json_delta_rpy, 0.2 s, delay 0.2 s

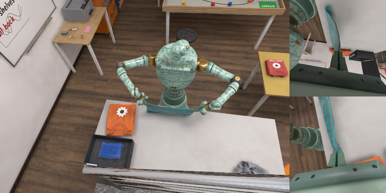R 450 -222 241, -1 41 -91, 100 2 0, 3. L 438 226 239, 1 -74 -67, 100 -3 5, 2. Base. Camera 1271 83 1766, -50 -19 -85, -21 97 -9

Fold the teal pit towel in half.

{"right": {"position": {"x": 16.7, "y": 0.4, "z": -10.9}, "grip": 0.00}, "left": {"position": {"x": 15.7, "y": 0.8, "z": -11.1}, "rotation": {"roll": 0.3, "pitch": -0.1, "yaw": 0.0}, "grip": 0.00}}
